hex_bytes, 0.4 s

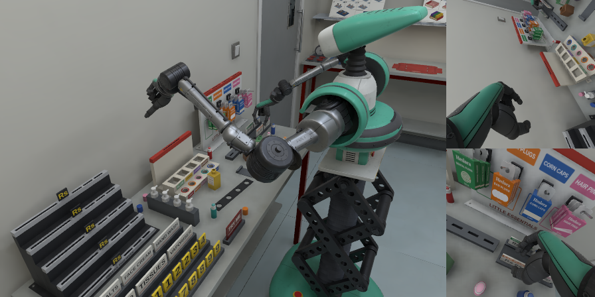R 174 772 1573, -9 98 -19, -85 3 53, 28, tips 15 26 125, 24 68 126, 6 68 125, -10 40 66, -22 39 60. L -242 425 971, -69 72 10, -15 -1 -99, 24, tips 15 -20 124, 15 -74 126, 6 -43 74, -10 -40 66, -21 -39 59. Base. Camera 1675, -2 51 86, 100 3 0

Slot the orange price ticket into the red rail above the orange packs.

7F480483B800800800B54800800800800800800800800800800800800800800800800800800800800800BFE800800800800800800800800800800800800800800800800800800
